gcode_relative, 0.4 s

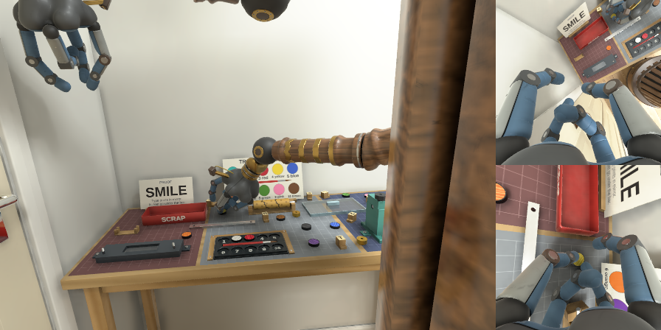R 734 119 25, 48 43 -77, 66 -75 0, 12, tips 0 -11 178, 50 0 179, 0 20 176, 26 0 113. L 542 434 448, 39 0 -92, 0 -100 0, 30, tips 0 22 179, 50 0 179, 0 -27 179, 26 0 114. Camera -128 247 402, 94 -25 -25, -27 -96 -6

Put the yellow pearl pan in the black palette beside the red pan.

T1 G91 G1 X-20.6 Y-6.4 Z25.8 A0.0 B0.1 C-1.0 S0.0
T2 G91 G1 X-0.1 Y0.1 Z0.0 A0.0 B0.0 C0.0 S29.1
